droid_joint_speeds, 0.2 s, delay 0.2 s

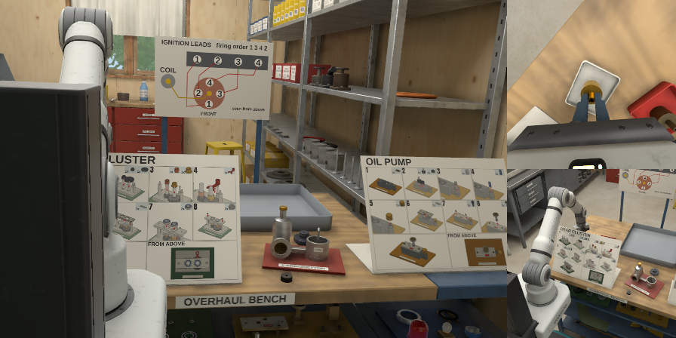R joints -6 48 89 0 44 -47, 658 67 57, -1 0 -100, 80 -60 -1, 12. Torso joints 562. Base. Camera -598 -145 476, 96 -17 -22, -16 -99 5

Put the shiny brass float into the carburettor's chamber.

[0.12, -0.20, 0.05, 0.00, 0.16, -0.12, 0.92, -0.001, 0.000, 0.000, 0.00]
